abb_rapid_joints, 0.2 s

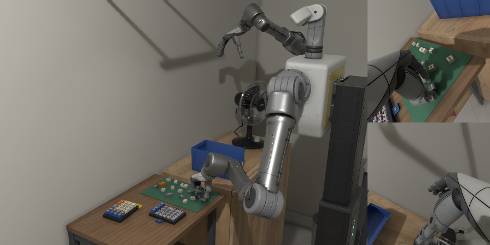R joints 76 77 -35 134 83 -101 75, 536 -256 1382, 0 0 -100, 100 -6 0, 104, tips 9 -10 133, 25 112 135, 7 113 135, -11 113 131. L joints -8 37 -40 124 4 -58 29, 413 204 825, 0 0 -100, -92 39 0, 11, tips 15 -31 134, 16 -70 136, 7 -47 80, -11 -43 71. Torso joints 860. Base. Camera -365 1536 1647, 52 -80 -30, -83 -55 1
T_ROB_R: MoveAbsJ [75.8,76.5,-34.8,134.4,83.0,-101.3,75.5], vmax, fine, tool0;
T_ROB_R: g_MoveTo 103.7;
T_ROB_R: Set_thumb [8.8,-10.0,133.1];
T_ROB_R: Set_index [24.9,112.3,134.9];
T_ROB_R: Set_middle [6.5,112.7,135.3];
T_ROB_R: Set_ring [-11.4,113.2,131.3];
T_ROB_L: MoveAbsJ [-8.4,36.8,-40.0,123.6,4.3,-58.2,28.9], vmax, fine, tool0;
T_ROB_L: g_MoveTo 11.0;
T_ROB_L: Set_thumb [15.3,-31.3,134.5];
T_ROB_L: Set_index [16.3,-70.3,135.7];
T_ROB_L: Set_middle [7.2,-46.6,80.0];
T_ROB_L: Set_ring [-10.8,-43.1,70.8];
Set_torso [859.8];
Set_base [0.0,0.0,0.0];

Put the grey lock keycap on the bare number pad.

T_ROB_R: MoveAbsJ [75.8,76.6,-34.7,134.5,83.0,-101.3,75.5], vmax, fine, tool0;
T_ROB_R: Set_thumb [8.8,-9.9,133.1];
T_ROB_R: Set_index [24.9,112.2,134.9];
T_ROB_R: Set_middle [6.5,112.7,135.4];
T_ROB_R: Set_ring [-11.4,113.0,131.4];
T_ROB_L: MoveAbsJ [-8.4,36.5,-40.0,122.7,4.2,-57.8,29.0], vmax, fine, tool0;
T_ROB_L: g_MoveTo 4.8;
T_ROB_L: Set_thumb [16.3,-37.3,134.5];
T_ROB_L: Set_index [17.3,-64.3,135.7];
T_ROB_L: Set_middle [7.1,-46.7,80.1];
T_ROB_L: Set_ring [-10.8,-43.2,70.4];
Set_base [-0.1,0.0,0.0];
